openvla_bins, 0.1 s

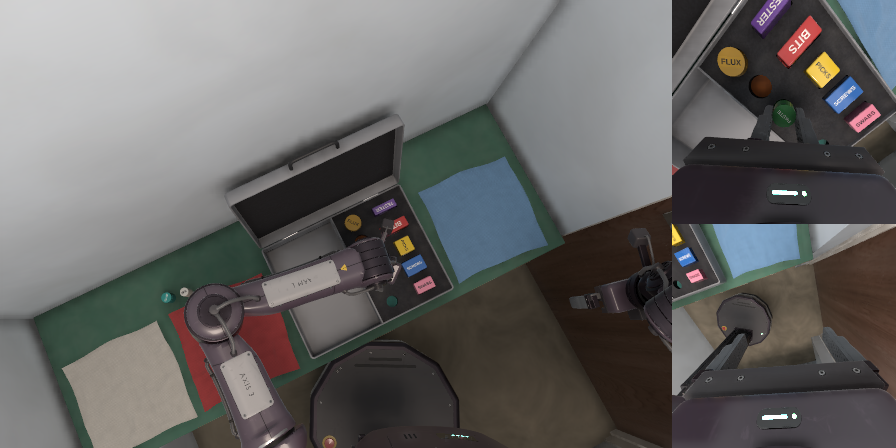R 503 131 969, 0 18 98, 97 -24 5, 110. L 90 84 1223, 8 -1 100, 91 41 -7, 31. Base. Camera 2110, 0 -18 -98

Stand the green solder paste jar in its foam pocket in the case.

128 128 128 128 128 128 255 128 128 129 128 128 128 60 128 128 128
